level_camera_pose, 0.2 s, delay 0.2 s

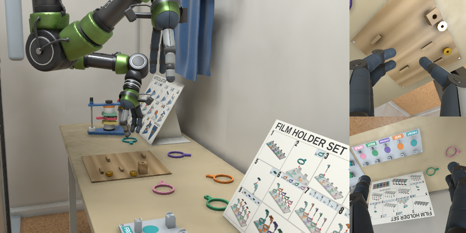R -22 80 814, -1 100 0, -21 -1 98, 126, tips 0 -75 146, 12 74 147, -12 74 147. L -147 348 1318, 3 100 3, -38 4 -93, 39, tips 0 28 145, 12 -28 147, -12 -27 146. Base. Camera 481, 1 22 98, 100 -3 0
R495520454499600500479499598126t500500500i500500500m500500500 L463587580503600503462504407039t500500500i500500500m500500500 B500500500

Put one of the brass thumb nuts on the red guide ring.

L452596559504600502418505443039t500499500i500501499
